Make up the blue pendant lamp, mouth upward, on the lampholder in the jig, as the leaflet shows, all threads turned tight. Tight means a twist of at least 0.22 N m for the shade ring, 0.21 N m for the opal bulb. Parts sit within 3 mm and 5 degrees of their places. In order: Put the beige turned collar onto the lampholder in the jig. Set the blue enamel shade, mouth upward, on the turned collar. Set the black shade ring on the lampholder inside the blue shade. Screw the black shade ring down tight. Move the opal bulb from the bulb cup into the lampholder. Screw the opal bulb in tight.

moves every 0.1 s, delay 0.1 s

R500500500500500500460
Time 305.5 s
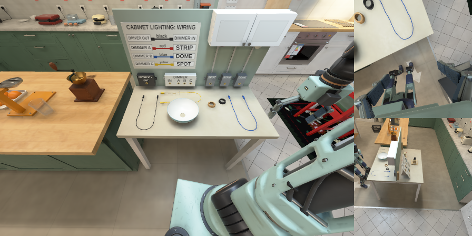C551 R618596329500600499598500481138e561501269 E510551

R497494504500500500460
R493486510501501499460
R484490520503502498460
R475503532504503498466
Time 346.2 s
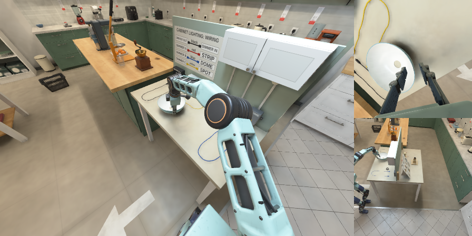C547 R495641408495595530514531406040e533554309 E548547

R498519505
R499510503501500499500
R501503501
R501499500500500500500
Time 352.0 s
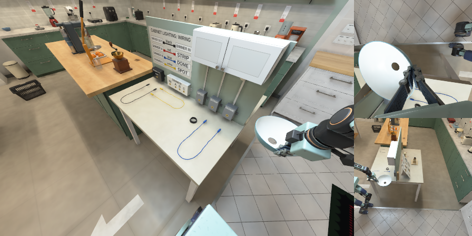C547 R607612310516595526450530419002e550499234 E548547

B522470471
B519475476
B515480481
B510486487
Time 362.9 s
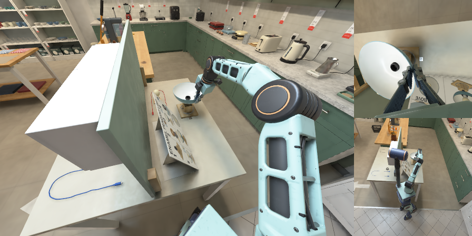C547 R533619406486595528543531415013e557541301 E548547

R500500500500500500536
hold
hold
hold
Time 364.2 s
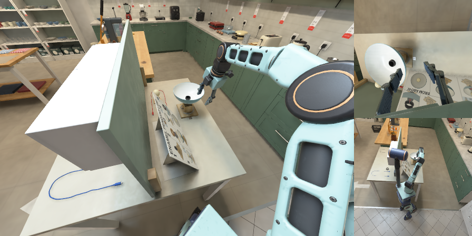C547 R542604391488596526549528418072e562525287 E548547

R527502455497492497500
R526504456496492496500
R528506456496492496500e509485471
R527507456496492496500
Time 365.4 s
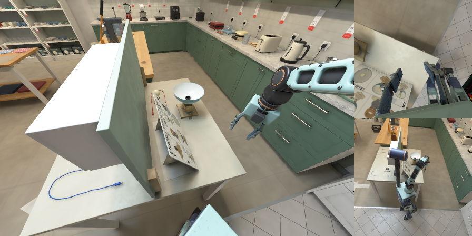C547 R577610332496600509579509439072e565504248 E548547

R527503455496493497500
R527503457496494498500
R526502458497494498500
R524501462497495498500
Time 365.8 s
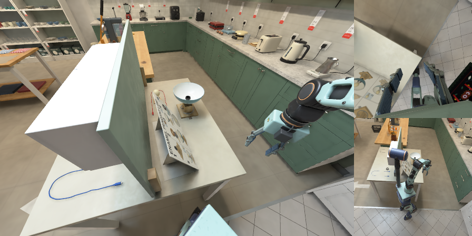C547 R589612312499600504586503448072e559501239 E548547

R519500470497497499500
R513501480498498499500
R507501490
R501500496
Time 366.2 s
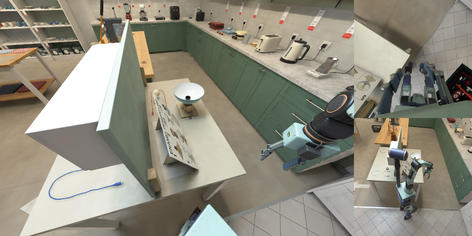C547 R597612299500600501588501453072e554499235 E548547

hold
hold
hold
B495501497
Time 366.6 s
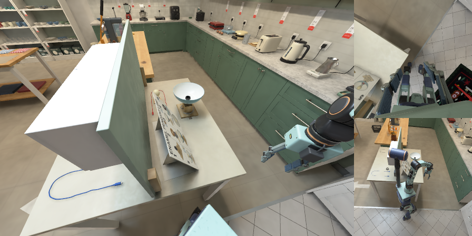C547 R597612298500600500588500453072e554499235 E548547

B487502492
B477503487
B469505482
B460507477
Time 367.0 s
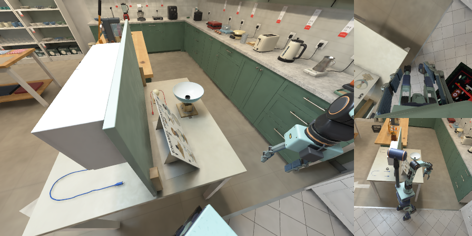C547 R597612298500600500588500453072e554499235 E548547

B453508473
B447509469
B442510466
B438511464
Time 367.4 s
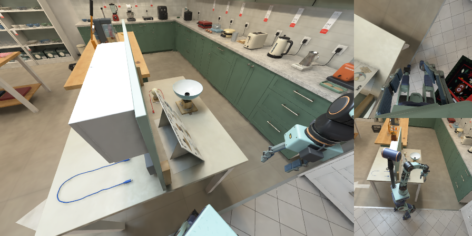C547 R597612298500600500588500453072e554499235 E548547

R500500500 B435511462
B434512461
B434512461
B434512461
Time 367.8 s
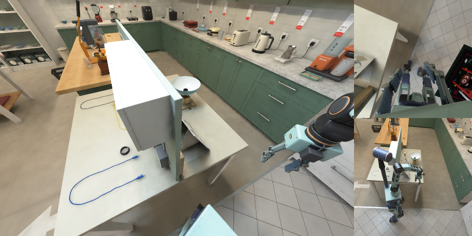C547 R598612298500600501588500453072e554499235 E548547

B437511463
B440511464
B445510467
B451508471
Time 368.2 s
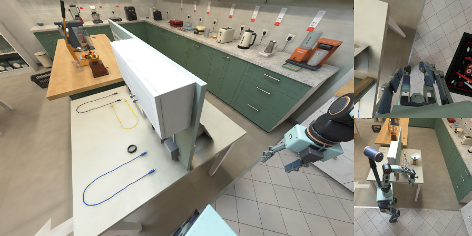C547 R598612298500600501588500453072e554499235 E548547

B458507476
B466505480
B474504484
B482503490
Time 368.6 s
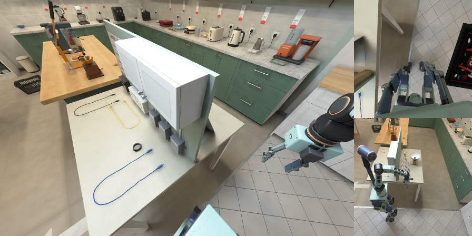C547 R598612298500600501588500453072e554499235 E548547

B491501495
B495501499
B489502502
B478505504
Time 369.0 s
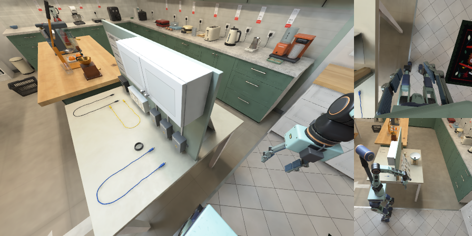C547 R597612298500600501588500453072e554499235 E548547

B466507504
B457509505
B449510506
B443511507
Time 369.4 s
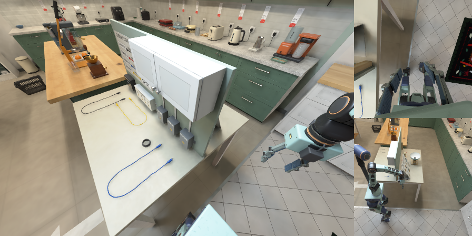C547 R597612298500600500588500453072e554499235 E548547

B438512508
B436513508
B436513508
B437513508
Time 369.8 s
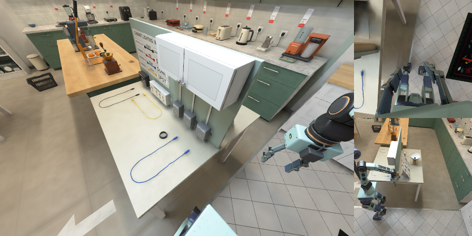C547 R598612298500600500588500453072e554499235 E548547

B440512508
B445511507
B451510506
B459509505
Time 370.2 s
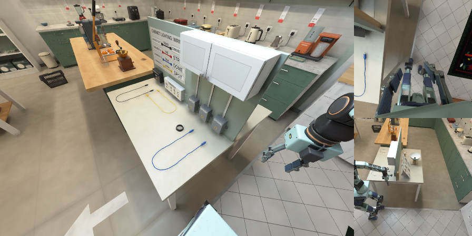C547 R598612298500600500588500453072e554499235 E548547

B467507504
B478504503
B489502502
hold
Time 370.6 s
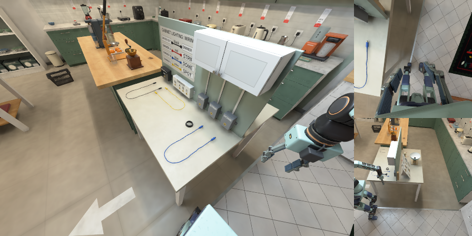C547 R598612298501600501588500453072e554499235 E548547

hold
hold
hold
hold
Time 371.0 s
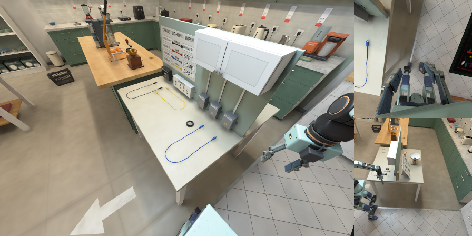C547 R597612298500600500588500453072e554499235 E548547

R495490506
R488481514500501500500
R477486526
R469498537501502499500
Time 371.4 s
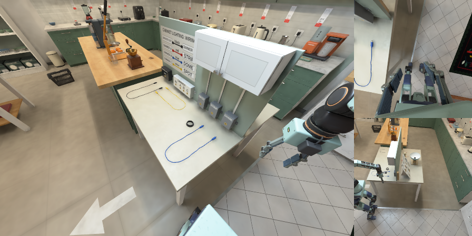C547 R594607302501600501588500452072e552499235 E548547

R466506542501503499500
R465509542501503500500
R466511541502503500500
R466512541502503500500
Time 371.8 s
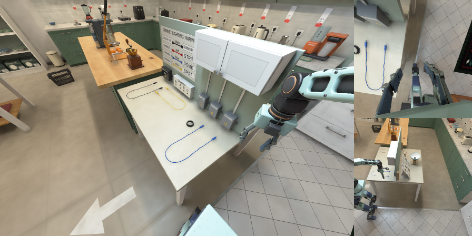C547 R579610320502600501586499449072e558501242 E548547

R465513542502503500500
R466514541502503499500
R466514540502503499500
R466514540502503500500e506517537
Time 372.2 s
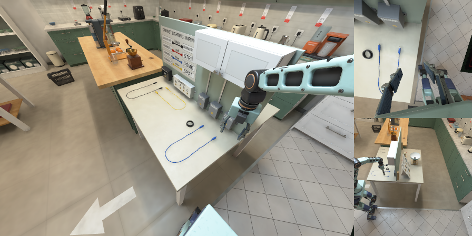C547 R564615339504600503584498445072e564506256 E548547

R466515541502503500500e502520538
R467516541503503499500e496521538
R467516540503503499500
R467516540502504499500
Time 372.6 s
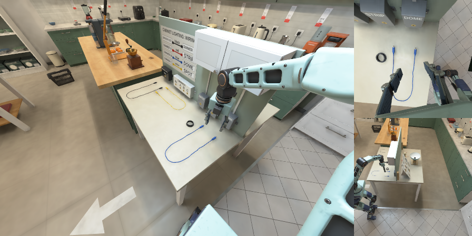C547 R550622357505600505581499441072e565515273 E548547

R468517540502503499500
R468518540502503500500
R469519539503503500500
R470521539503502499500
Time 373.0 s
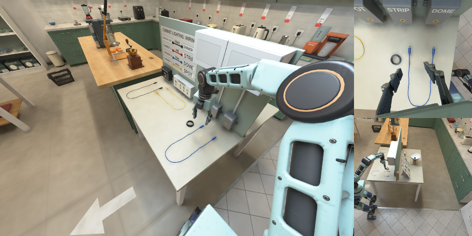C547 R535630375507600507578499437072e558527291 E548547

R473523536502502499500
R478526532
R487525521502501500500
R496521510
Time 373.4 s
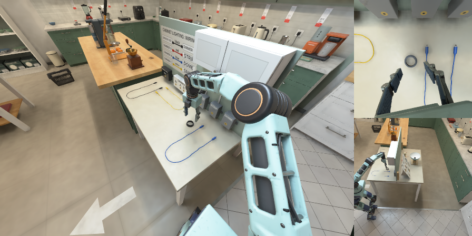C547 R524640389508599508576499435072e547544304 E548547

R501511503
R501503501
hold
hold
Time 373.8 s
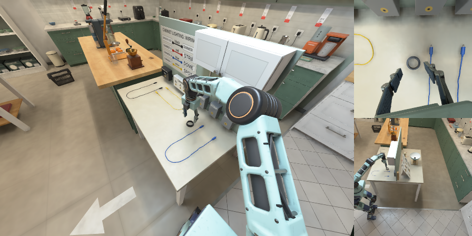C547 R524644391508599509575500434072e546548306 E548547

hold
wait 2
R501500501
hold
hold
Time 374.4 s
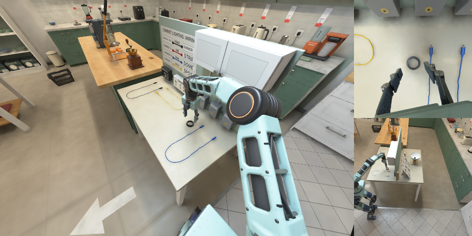C547 R524644391508599509576500434072e546547306 E548547

hold
R501509500
R501518501e504510505
R502522501
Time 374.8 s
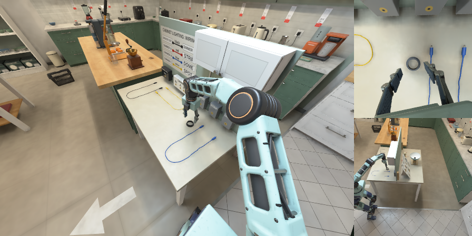C547 R524647391508599509576500434072e546548307 E548547

R502520502
R502519501
R501517502
R501510501
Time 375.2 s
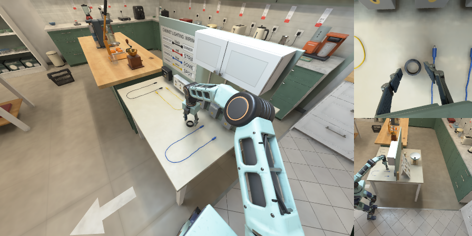C547 R525656392508599509576500434072e547553309 E548547

hold
R500499500
hold
R500500500500500500469
hold
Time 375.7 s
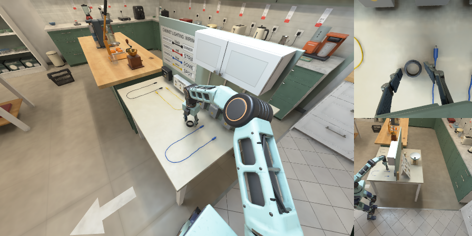C547 R525658392508599509576500434072e547555310 E548547

hold
hold
hold
hold
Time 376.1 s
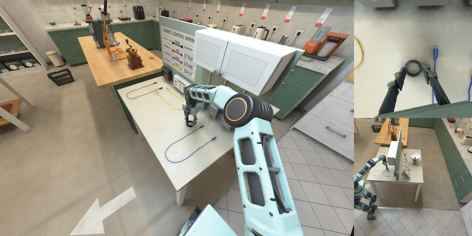C547 R525658392508599509576500434049e547555310 E548547

hold
hold
R501486496
R503472491499500500500
R510462481
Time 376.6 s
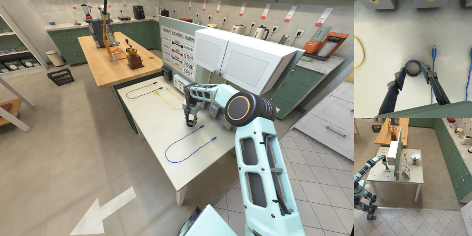C547 R525654391508599510576500435049e547553309 E548547

R517462473499499501500
R522463468
R525464465498500501500
R525466465497500501500
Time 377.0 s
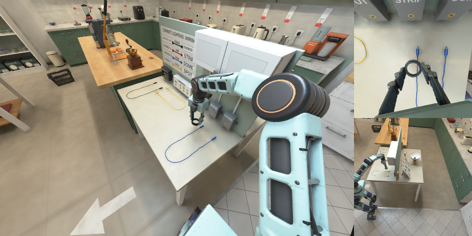C547 R533637379507599510576501435049e554536298 E548547

R525467465497499501500e519470467
R526468464e517472465
R527468463498500501500
R526469463497499501500
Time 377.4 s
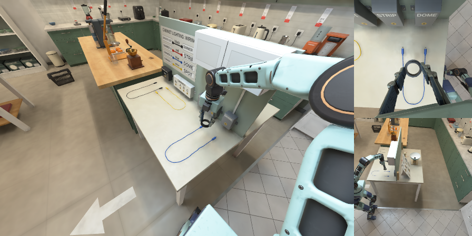C547 R544623363506600507577500436049e561521282 E548547

R527469464497499501500
R528470464
R529470464498500501500
R529470464498499501500
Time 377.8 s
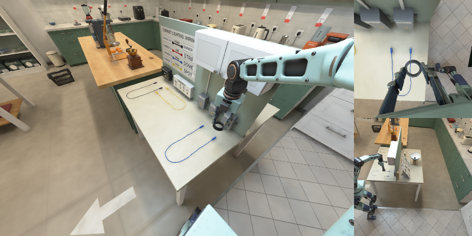C547 R556609346504600505577500436049e563509264 E548547

R530471464498499501500
R531472464498499501500
R533473465498499501500
R535474466498499501500
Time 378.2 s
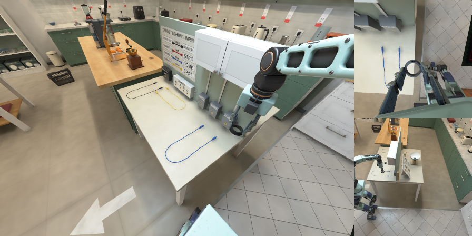C547 R569597330502600503578500437049e558502247 E548547

R536477467498500501500
R539479468498500501500
R542481469
R543487473498499500500
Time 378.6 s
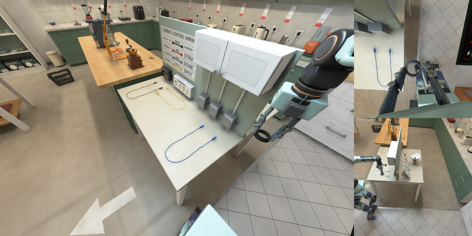C547 R586587316500600502578501438049e551499237 E548547

R541492478
R534497485
R524499490
R513500495
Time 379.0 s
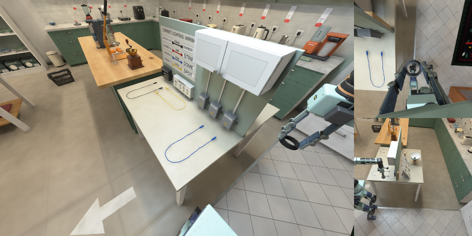C547 R601584307500600500579500438049e553499236 E548547

hold
hold
hold
R500500501
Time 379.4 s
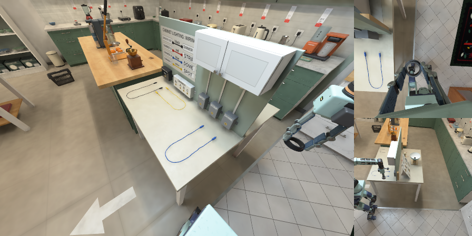C547 R603584306500600500579500438049e554499236 E548547

hold
B502499500
B507498500
B513496499
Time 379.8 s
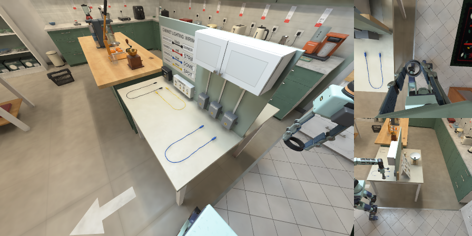C547 R604584306500600500579500438049e554499236 E548547

B520493499
B527490499
B534488499
B539486499
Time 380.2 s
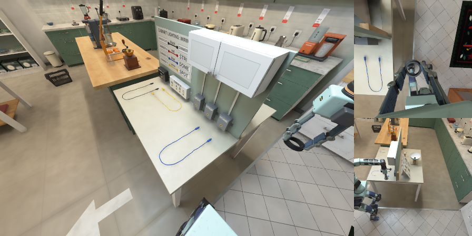C547 R603584306501600500579500438049e552499235 E548547

B545484498
B549483498
B554481498
R501500500499500501500 B557480498
